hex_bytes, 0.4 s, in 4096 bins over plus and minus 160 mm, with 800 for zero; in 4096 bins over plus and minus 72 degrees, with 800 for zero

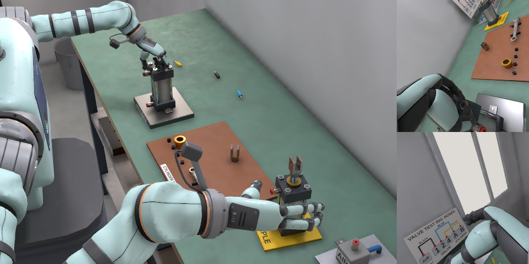R 112 575 566, 56 39 73, 80 -4 -59, 81, tips 13 -10 103, 18 89 104, 3 90 105. L -152 902 1432, 1 100 0, -98 1 20, 7, tips 16 -25 90, 15 -51 91, 6 -38 58. Base. Camera 1066, -2 62 78, 100 3 0

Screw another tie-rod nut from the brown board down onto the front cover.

8008008008008008000008008008008008008008008008008007FC800800800800FFF7E17AC7F080C8487E1800800800800800800
